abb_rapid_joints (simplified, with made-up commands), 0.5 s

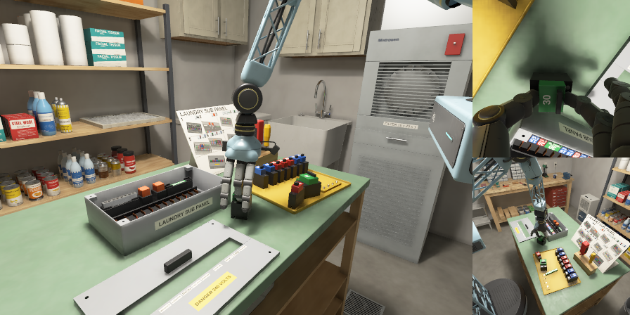R joints 23 50 22 118 -45 19 -72, 608 -31 76, 0 5 -100, -29 96 5, 35, tips 0 -30 175, 30 94 176, 0 28 177, -30 95 177. Torso joints 705. Camera 252 626 424, 47 -82 -31, -86 -50 1
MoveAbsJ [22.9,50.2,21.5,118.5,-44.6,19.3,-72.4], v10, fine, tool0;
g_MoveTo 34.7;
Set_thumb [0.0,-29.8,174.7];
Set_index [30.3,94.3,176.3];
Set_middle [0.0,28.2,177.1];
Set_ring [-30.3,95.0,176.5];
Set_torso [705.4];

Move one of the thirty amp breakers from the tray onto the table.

MoveAbsJ [22.9,50.2,21.5,118.5,-44.6,19.2,-72.4], v10, fine, tool0;
g_MoveTo 44.5;
Set_thumb [0.0,-36.0,175.0];
Set_index [30.3,94.2,176.3];
Set_middle [0.0,33.9,177.7];
Set_ring [-30.3,94.7,176.6];
